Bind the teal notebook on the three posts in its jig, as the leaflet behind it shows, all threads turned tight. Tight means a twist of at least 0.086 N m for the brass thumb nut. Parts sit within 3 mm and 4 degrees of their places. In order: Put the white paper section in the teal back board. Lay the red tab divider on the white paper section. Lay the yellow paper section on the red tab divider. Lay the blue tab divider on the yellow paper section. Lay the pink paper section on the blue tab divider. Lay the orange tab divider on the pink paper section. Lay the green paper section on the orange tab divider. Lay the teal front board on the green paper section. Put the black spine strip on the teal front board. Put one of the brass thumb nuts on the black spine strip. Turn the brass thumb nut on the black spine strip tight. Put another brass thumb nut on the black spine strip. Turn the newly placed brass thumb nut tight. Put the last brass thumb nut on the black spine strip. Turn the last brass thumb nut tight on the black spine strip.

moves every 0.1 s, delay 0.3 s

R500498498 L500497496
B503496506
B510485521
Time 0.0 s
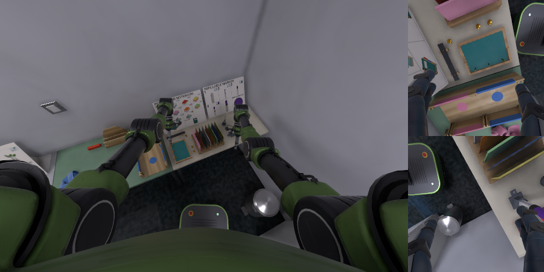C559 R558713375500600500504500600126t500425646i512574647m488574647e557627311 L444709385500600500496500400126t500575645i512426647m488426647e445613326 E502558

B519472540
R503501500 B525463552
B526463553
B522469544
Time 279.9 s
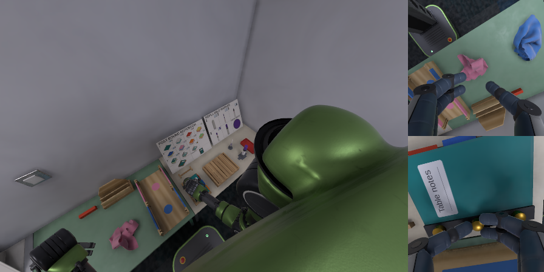C550 R477753334500600500552500415010t500486630i512513631m488513631e545658268 L376682252500600500400500495032t500525645i512476647m488476647e456658202 E461550

Rt500509495i500494497m500493497
R501500499500502500500t500509495i500493496m500492496
R501500499500514500500t500509495m500491496
R501500499500529500500
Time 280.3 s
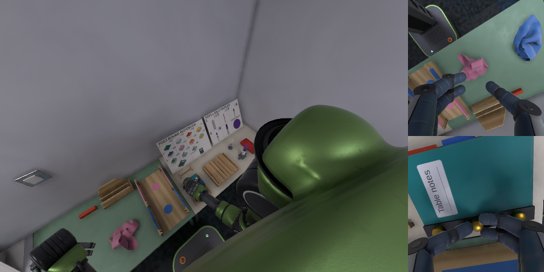C550 R478753334500600500552500415008t500488628i512513630m488513630e545658268 L377682252500600500400500495032t500525645i512476647m488476647e456658202 E461550

R502500499500543500500
R501501499501550500500
R501501500501554500500t500506498i500495496
R501501500501555500500t500502502i500498498m500492496
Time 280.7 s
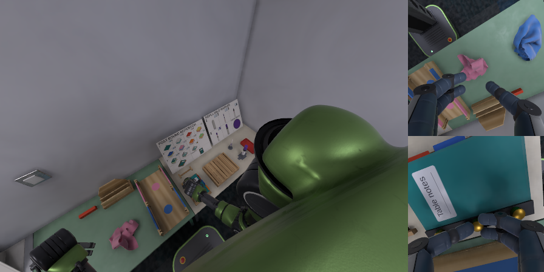C550 R478753333500600499531499405006t500489627i512511630m488513631e544658269 L376682252500600500400500495032t500525645i512476647m488476647e456658202 E461550

R500501499501556500500
R500501499500555499500i500497497m500489494
R499502499500542499500t500502501m500487493
R499502500500526499500t500505499m500489495
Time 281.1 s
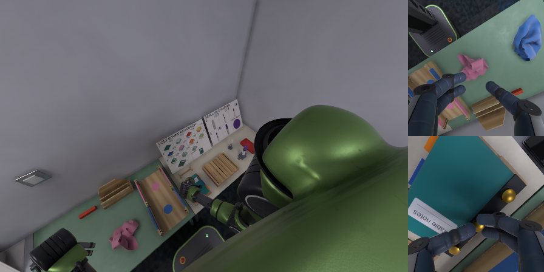C550 R478753334499600500474500403004t500491626i512509630m488516632e538659274 L376682252500600500400500495032t500525645i512476647m488476647e456658202 E461550

hold
Rt500506498i500498499m500488494
hold
hold
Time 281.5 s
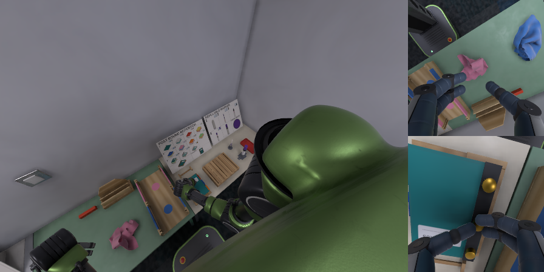C550 R478752334500600501442501419003t500491626i512508628m488515632e533659277 L376682252500600500400500495032t500525645i512476647m488476647e456658202 E461550

Rt500504498m500492496
Rt500501500i500499500m500498500
Rt500499500i500501500m500501500
Rt500497500i500503500m500503500
Rt500496501i500505501m500504500
Rt500493502i500508502m500505500
Rt500491503i500511503m500502499
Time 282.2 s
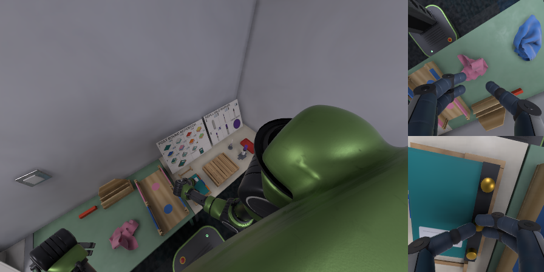C550 R478752334500600500441501419004t500491625i512508628m488516632e533659278 L376682252500600500400500495032t500525645i512476647m488476647e456658202 E461550

Rt500494503i500512504
Ri500511504m500499499
R500500499i500503502
R501499499500492500500t500499501i500499501
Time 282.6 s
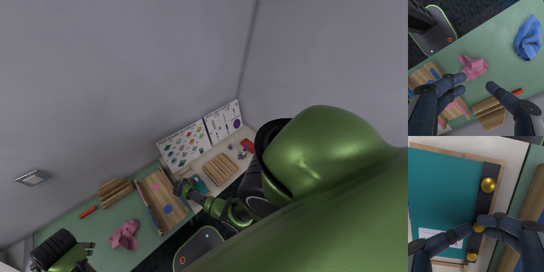C550 R478753334500600500441500419017t500483627i512515628m488520632e532659278 L376682252500600500400500495032t500525645i512476647m488476647e456658202 E461550

R501496499500472500500i500497500
R501495499500451500500m500499500
R501496499500436500500
R500498500500432501500
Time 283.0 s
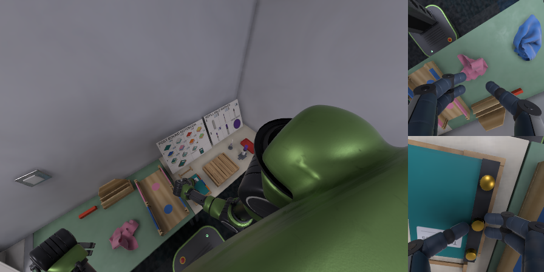C550 R478753334500600500444500417021t500481629i512520631m488519631e534659277 L377682252500600500400500495032t500525645i512476647m488476647e456658202 E461550

R500499500501437501500
R500499500501443501500
R500500501502454501500
R500502501502470502500
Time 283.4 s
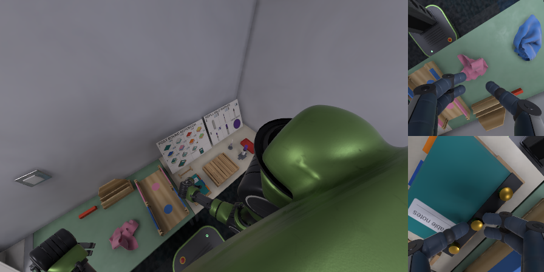C550 R478752333501600498505498400020t500481629i512518631m488518631e542658271 L377682252500600500400500495032t500525645i512476647m488476647e456658202 E461550

Rt500505500i500495500m500495500
R501502500
R501501500t500505500i500495500m500495500
R501501499500500500500t500505500i500495500m500494500
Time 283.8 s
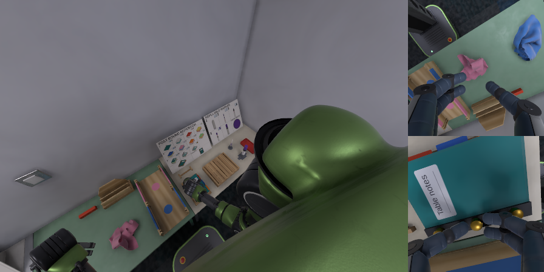C550 R477753333500600500550500414020t500481629i512518631m488518631e545658268 L376682252500600500400500495032t500525645i512476647m488476647e456658202 E461550

Rt500503500i500495500m500500499
Rt500501500i500499500m500498499
Rt500504497i500497497m500495497
Rt500508495i500494496m500492496
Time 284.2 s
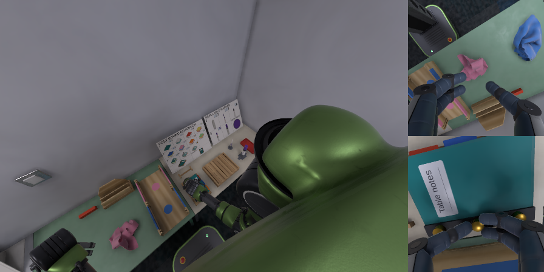C550 R477753334500600501553501415009t500487630i512512632m488514631e545658268 L376682252500600500400500495032t500525645i512476647m488476647e456658202 E461550

Rt500511493i500492495m500490495
Rt500510494
R501500499499507500500
R501501499499521500500
R501501499500536500500
R501501499500546500500
R501501500501552500500t500505498i500494496m500490495
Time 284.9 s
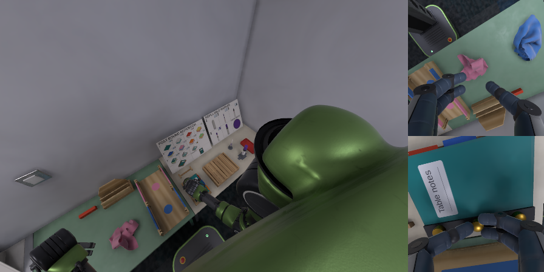C550 R477753334500600500550500413007t500489627i512511631m488514631e545658268 L376682252500600500400500495032t500525645i512476647m488476647e456658202 E461550

R501501499501555500500t500502501i500497498m500491496
R500501499501551499500
R500501500501536499500
Rt500504500m500492496
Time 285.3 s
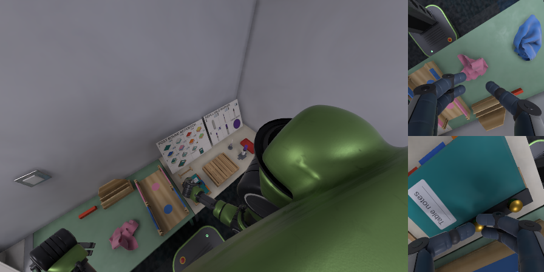C550 R478753334500600499505499400004t500491625i512508630m488515632e541659272 L376682252500600500400500495032t500525645i512476647m488476647e456658202 E461550

R499502500500508500500t500504499i500499499m500491495
hold
Rt500505499i500498499m500489494
hold
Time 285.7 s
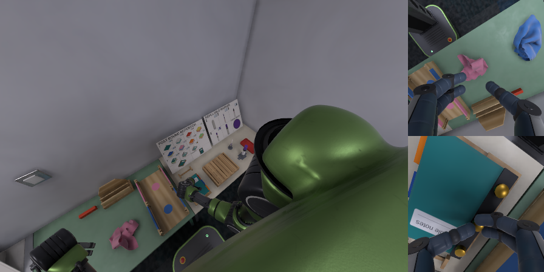C550 R478752334500600500468500405003t500491626i512507629m488515632e537659275 L376682252500600500400500495032t500525645i512476647m488476647e456658202 E461550

Rt500502500i500499500m500495498
Rt500499500i500501500m500501500
Rt500498500i500502500m500502500
Rt500497500i500504500m500503500
R499502500t500495501i500505501m500505500
Rt500492503i500511502m500504499
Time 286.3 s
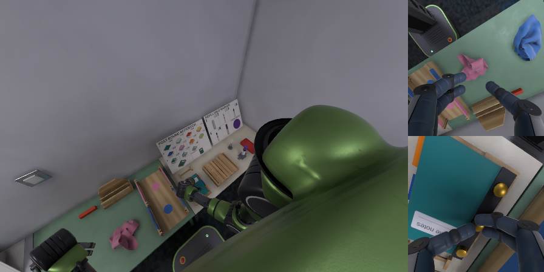C550 R478753334500600500467500406004t500491625i512507628m488516632e537659275 L376682252500600500400500495032t500525645i512476647m488476647e456658202 E461550

Rt500490504i500513503m500502499
Rt500495503i500514504
Ri500505502m500499499
Rt500497501i500503501m500502500
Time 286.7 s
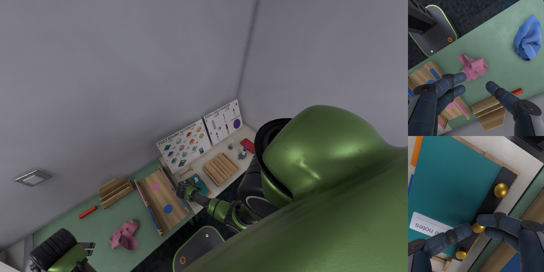C550 R478753334500600500467500406018t500483627i512515629m488520631e537659275 L376682252500600500400500495032t500525645i512476647m488476647e456658202 E461550

R501495499t500496501
R501490499t500497501
R501481499500497500500t500490500i500509500m500509500
R501475499500493500500t500483508i500517508m500517508
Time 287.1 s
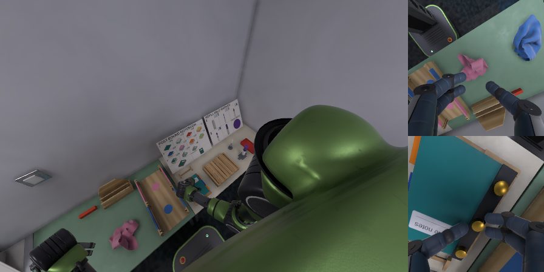C550 R478753334500600500467500406025t500479629i512521631m488521631e537659275 L377682252500600500400500495032t500525645i512476647m488476647e456658202 E461550

R499466497500489500500t500485511i500514510m500514510
R498458493500486500500
R491457482500485500500t500494505i500506505m500506505
R484463469500485500500t500497502
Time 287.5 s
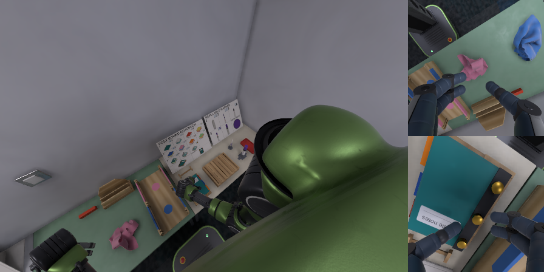C550 R478746333500600500472500404055t500463636i512535638m488535638e540659273 L377682252500600500400500495032t500525645i512476647m488476647e456658202 E461550

R476472457500485500500
R472480450500486500500
R471484447500486500500
R470486445499486500500
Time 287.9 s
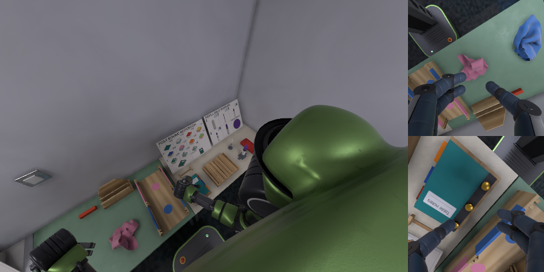C550 R473734326500600501488501401066t500458641i512541643m488541643e546658270 L376682252500600500400500495032t500525645i512476647m488476647e456658202 E461550

R470486444499485500500
R470486444499485500500
R473488449499485500500
R476490456499486500500
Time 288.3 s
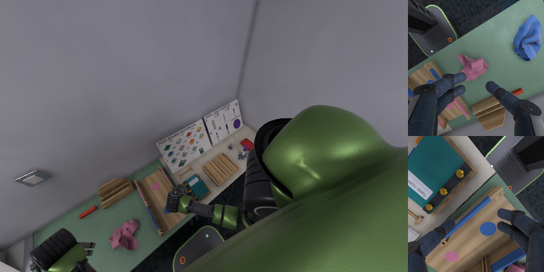C550 R464729309500600501504501400066t500458641i512542643m488541643e547658273 L377682252500600500400500495032t500525645i512476647m488476647e456658202 E461550

R483493469499489501500
R491496482
hold
hold
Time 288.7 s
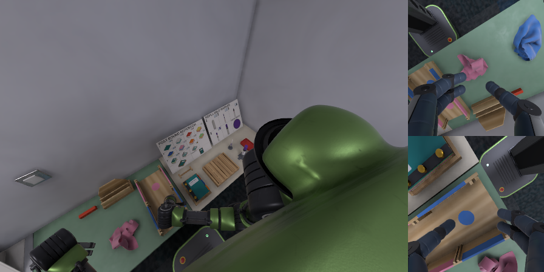C550 R456726295500600501519501402066t500458641i512542643m488541643e544658275 L377682252500600500400500495032t500525645i512476647m488476647e456658202 E461550

hold
hold
hold
hold
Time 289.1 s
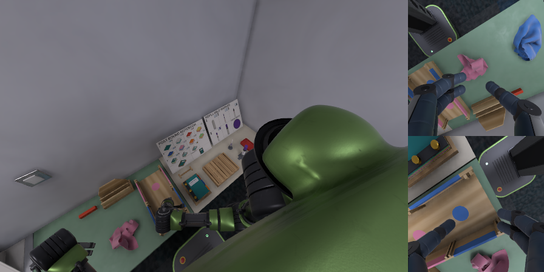C550 R454725293500600500522500402066t500458641i512542643m488541643e544658275 L377682252500600500400500495032t500525645i512476647m488476647e456658202 E461550

hold
hold
hold
hold
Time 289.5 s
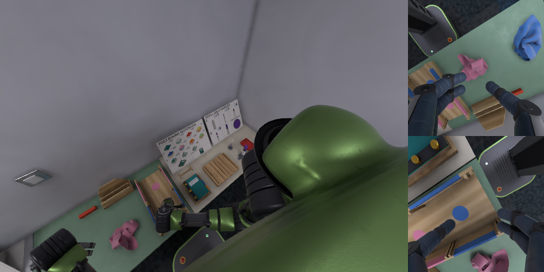C550 R454725293500600500522500402066t500458641i512542643m488541643e544658275 L377682252500600500400500495032t500525645i512476647m488476647e456658202 E461550

hold
hold
hold
hold
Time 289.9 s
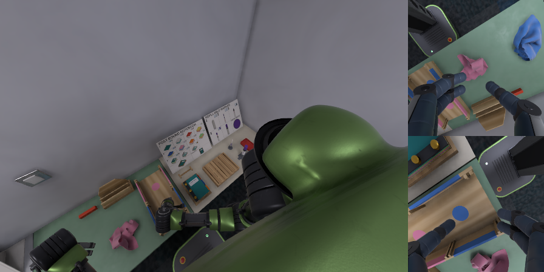C550 R454725293500600500522500402066t500458641i512542643m488541643e544658275 L377682252500600500400500495032t500525645i512476647m488476647e456658202 E461550

done
